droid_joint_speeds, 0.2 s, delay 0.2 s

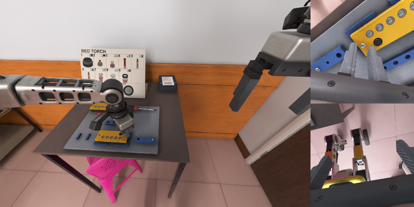R joints 129 57 -92 123 -55 103 -110, 300 -205 313, 0 0 -100, 0 -100 0, 110. L joints 90 43 -102 115 85 -79 -155, 386 148 63, 0 0 -100, 74 68 0, 19. Torso joints 379. Base. Camera 124 5 460, 75 5 -66, 6 -100 0

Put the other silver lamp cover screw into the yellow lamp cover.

[0.00, 0.00, 0.00, 0.00, 0.00, 0.00, 0.00, 0.00, -0.11, -0.25, 0.12, -0.07, -0.05, -0.08, 2.05, 0.83, 0.000, 0.000, 0.000, 0.00]
